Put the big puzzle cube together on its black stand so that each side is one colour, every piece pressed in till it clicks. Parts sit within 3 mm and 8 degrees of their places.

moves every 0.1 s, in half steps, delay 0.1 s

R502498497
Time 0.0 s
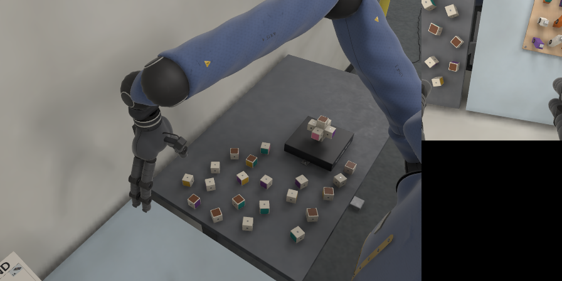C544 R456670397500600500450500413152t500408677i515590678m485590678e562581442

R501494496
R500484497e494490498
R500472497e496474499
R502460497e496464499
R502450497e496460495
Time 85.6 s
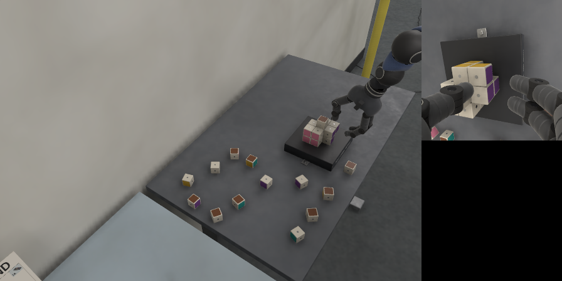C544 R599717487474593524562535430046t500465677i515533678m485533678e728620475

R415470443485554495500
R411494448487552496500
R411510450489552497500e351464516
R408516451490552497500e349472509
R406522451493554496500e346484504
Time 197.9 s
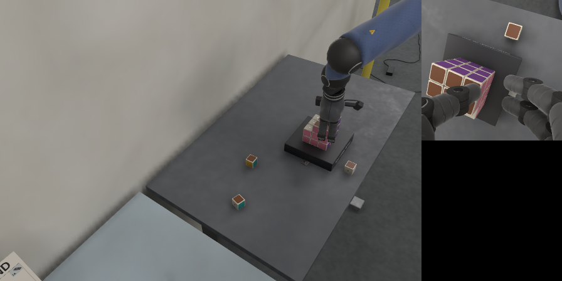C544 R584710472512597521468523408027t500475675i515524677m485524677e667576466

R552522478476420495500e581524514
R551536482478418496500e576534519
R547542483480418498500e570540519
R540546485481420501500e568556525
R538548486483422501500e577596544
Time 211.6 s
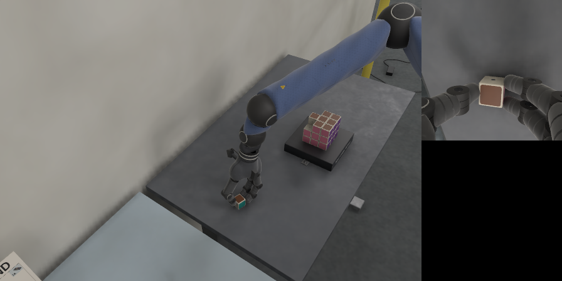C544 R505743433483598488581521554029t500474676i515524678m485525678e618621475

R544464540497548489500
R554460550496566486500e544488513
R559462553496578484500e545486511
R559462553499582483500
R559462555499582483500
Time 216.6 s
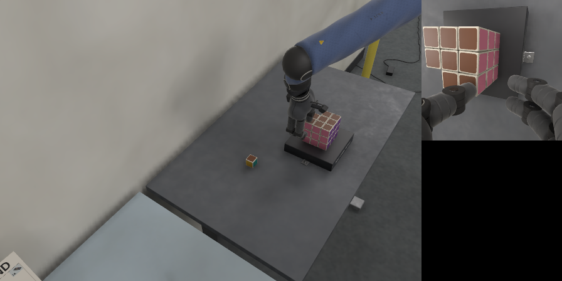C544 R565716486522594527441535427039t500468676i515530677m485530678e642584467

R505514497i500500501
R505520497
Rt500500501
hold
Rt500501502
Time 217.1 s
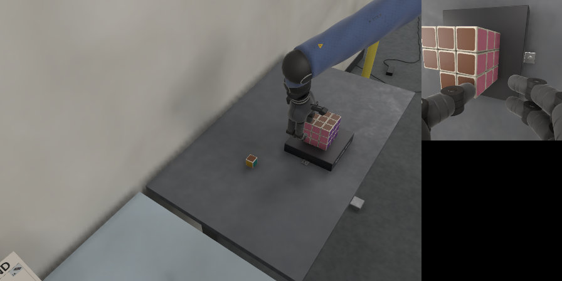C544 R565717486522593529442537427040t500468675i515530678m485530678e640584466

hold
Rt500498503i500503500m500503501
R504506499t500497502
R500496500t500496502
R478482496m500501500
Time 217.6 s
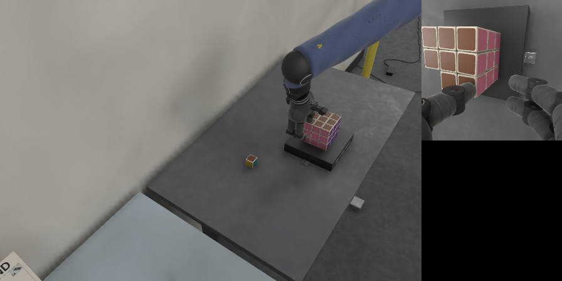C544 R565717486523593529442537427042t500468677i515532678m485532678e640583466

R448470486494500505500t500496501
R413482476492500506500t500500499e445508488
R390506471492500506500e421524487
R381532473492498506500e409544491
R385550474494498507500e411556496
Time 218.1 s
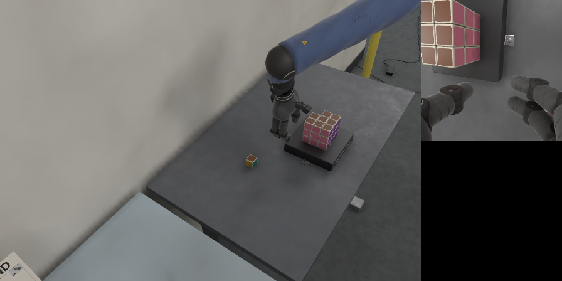C544 R544715482519595523441530425046t500465677i515533678m485533678e624587462

R392564476493498508500e415564497
R403568477493498508500e424564496
R428556483496498507500
R454538486
R480518492499500504500
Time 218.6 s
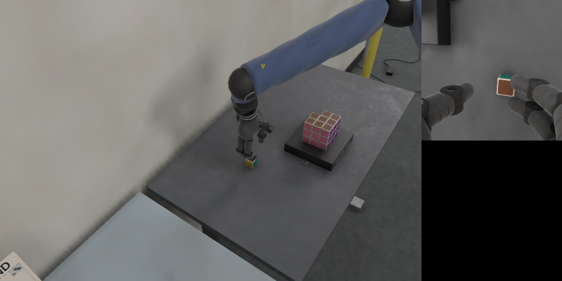C544 R519732477515597517440523423045t500465677i515533678m485533678e605601460

R493504496
hold
hold
R501514498502500501500
R499532498
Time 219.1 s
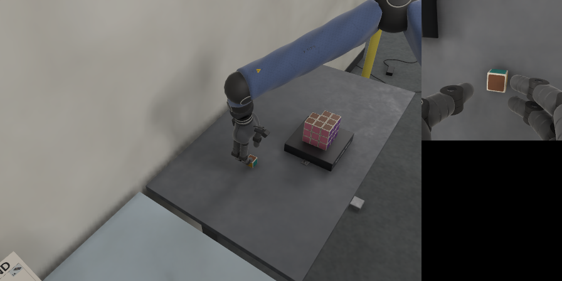C544 R517734476513598517440521423045t500465677i515533678m485533678e605602461

R499540498
R501536498t500501500i500499500m500499500
R501524498t500504499i500497499m500497499
R501514498t500504500i500496500m500496500
R501506498t500507500i500489500m500490500
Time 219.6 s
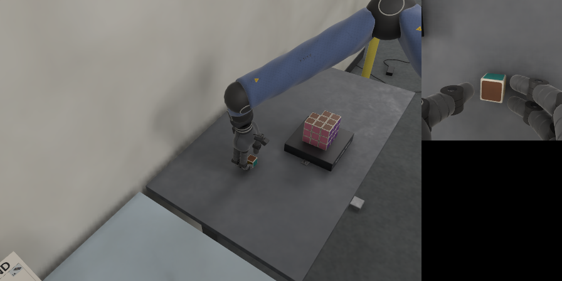C544 R517743476513598517440522423044t500466677i515532678m485532678e603608463

Rt500503500i500498500m500498500
R501500496t500503500i500498500m500498500
Ri500499500m500499500
Rt500504499i500496499m500496499
Rt500506498i500494499m500494499
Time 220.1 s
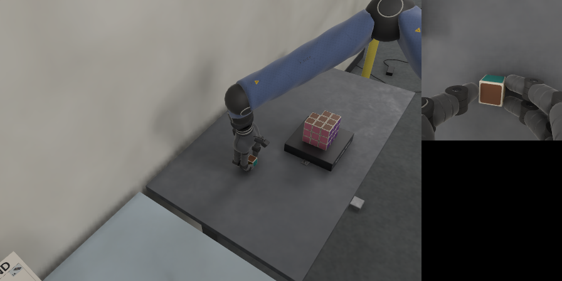C544 R517744476513598517440522423032t500472677i515527678m485527678e603609463

Rt500508497i500493498m500493498
Rt500507498
R501496498t500507498
R502486501500498500500e499492496
R506472502498490499500
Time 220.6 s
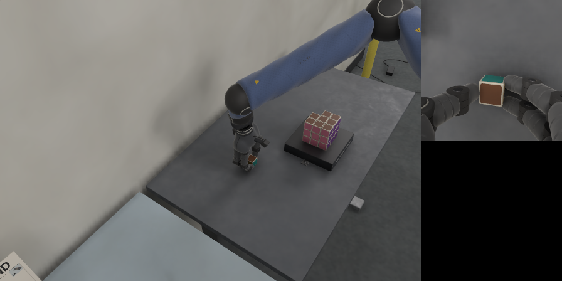C544 R517744476513598517440522423028t500474676i515525678m485525678e603609463

R515452507494472498500
R526440516489452497500
R539438524487436496500
R546442528485424495500e561448506
R550448530485420495500e562448502
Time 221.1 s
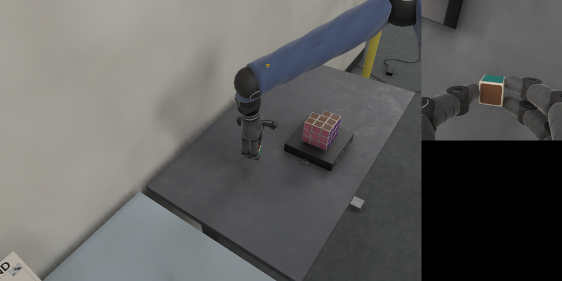C544 R523732480510598515470517406028t500474676i515525678m485525678e613598463

R549450531486418498500e564454503
R553454533486418498500e566460503
R554454535487418500500e566462501
R556458536489418501500e565464501
R558460536491418503500e563468498
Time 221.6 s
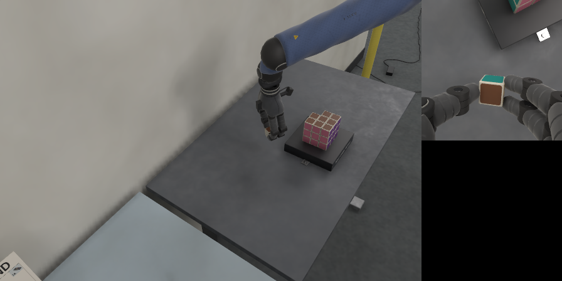C544 R539718491503600506552504415028t500474676i515525678m485525678e636581463

R559462534491418503500e561470498
R559466534493418504500e560472495
R559466534494420507500e562482502
R559470532494422507500e569500513
R561474533495422509500e575512521
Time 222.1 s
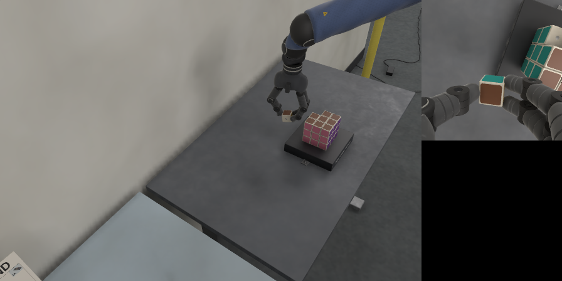C544 R553710500497600500595503468028t500474676i515525678m485525678e651574462

R564480532497422510500e577520523
R565482528499422510500e577524523
R563488525499422510500e575528522
R563504519499424510500e576546531
R562520510500426513500e585572542
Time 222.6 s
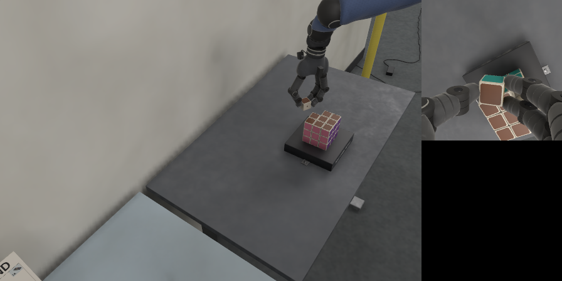C544 R571706508491599493591511541028t500474676i515525678m485525678e673578467

R550528500501440511500e574576539
R531526493500462506500e546562528
R513516491501480502500e520538518
R502504494
hold
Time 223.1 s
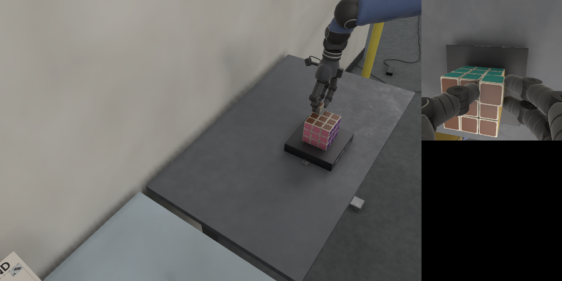C544 R582712509487598488561517577028t500474676i515525678m485525678e690593475

hold
R502500492499500498500e496512505
R504502487499500496500e495518509
R502504486t500505499e499520510
R500504487e500524513
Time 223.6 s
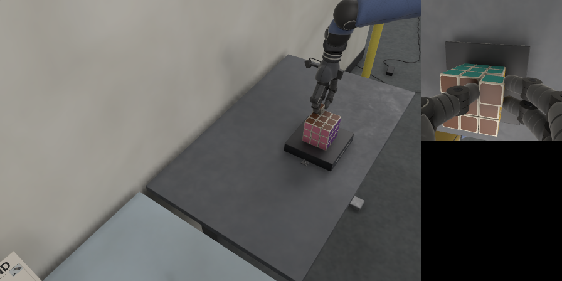C544 R582713508489599488561517577028t500474676i515525678m485525678e690595476

R499504489e502528513
Rt500504499i500496499m500496499e503524511
R498498493t500501500i500499500m500499500
Rt500499500i500501500m500501500e501524511
R498498493498500501500t500497500i500502500m500502500
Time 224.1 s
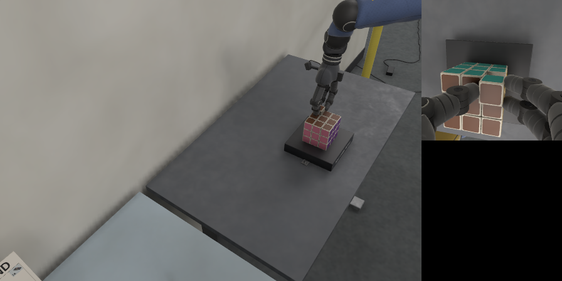C544 R582714507489599488561516577029t500474676i515525678m485525678e691599478

R501502496493500504500e513536512
R502504499486500512500t500499500
R506510502478500518500
R505510504473500521500
R506512502473500521500
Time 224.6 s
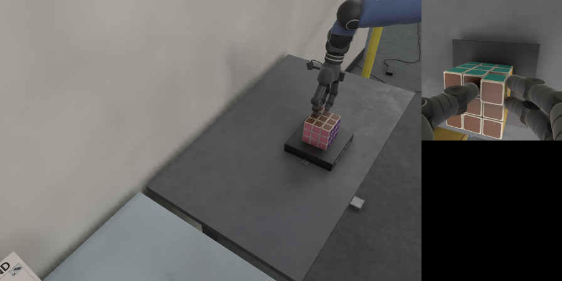C544 R583716507480595475559532575034t500471676i515528678m485528678e699611481

R504506501480502517500
R504502499488502511500i500499499
R502500501494500507500
R503498503500500500500t500498500i500501499m500501499
R507488506511500491500
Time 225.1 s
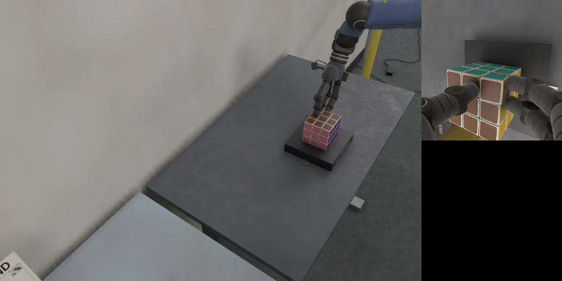C544 R583717507470588463555547569034t500471676i515528678m485528678e704617482

R509480511519500485500m500502500
R515484525516500488500t500499500i500502501
R521492535t500499500
R518500524m500501500
R506504508t500499500
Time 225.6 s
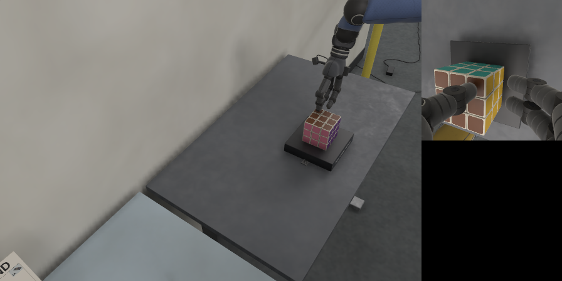C544 R587715514477593473558536573038t500469676i515530678m485530678e702612481

R499508496
R498512491
R500514492
R500520492
hold
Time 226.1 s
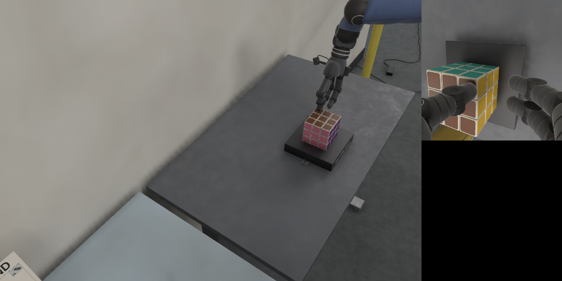C544 R588717515476593472558536573039t500469675i515530678m485530678e702613481

Rt500498502
R500516494
hold
R500514492t500493502i500505500m500506500
R500506492t500482502i500514500m500514500e487492500
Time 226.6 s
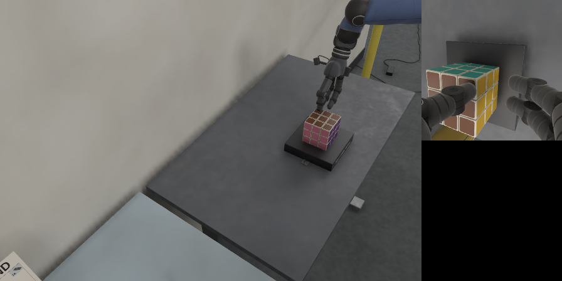C544 R588717515475593471558538572040t500468676i515530678m485530678e702614481

R502492494t500478502i500514500m500514500
R509460505509498492500t500479501
R524428518514500489500t500494500i500505500
R544410534519500485500t500503499
R561406546525500478500t500507499
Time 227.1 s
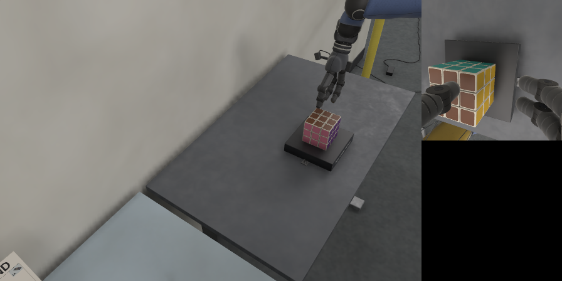C544 R592708518481595477560530575076t500446677i515545678m485545678e702604478

R568408552528500475500e480422469
R568418552526500476500e480430469
R556438542520500481500
R541460529512500487500
R523480515507500492500
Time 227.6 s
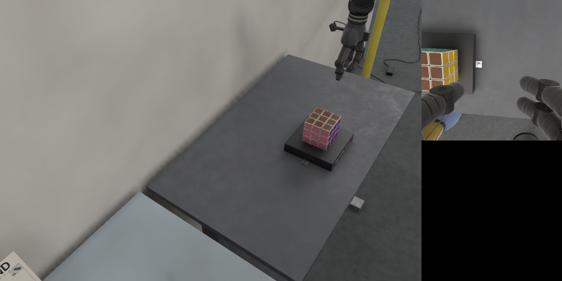C544 R609689531497600498562503578070t500453676i515545678m485545678e701589471

hold
hold
hold
hold
hold
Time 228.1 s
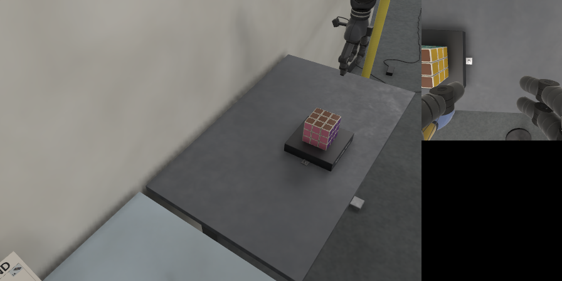C544 R611687533500600500563500578070t500453676i515545678m485545678e700588470

hold
hold
hold
hold
hold
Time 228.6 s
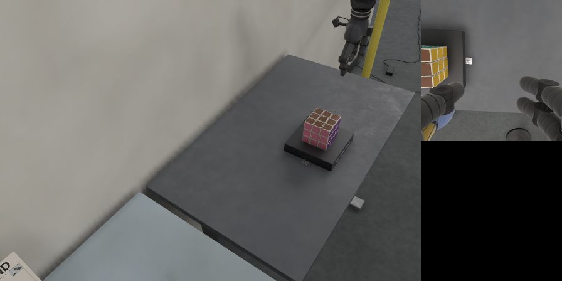C544 R611687533500600500563500578070t500453676i515545678m485545678e700588470

hold
hold
hold
hold
hold
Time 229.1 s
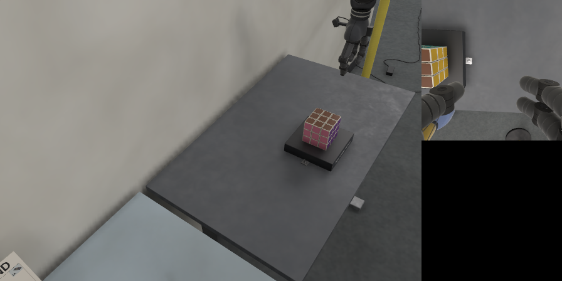C544 R611687533500600500563500578070t500453676i515545678m485545678e700588470

done
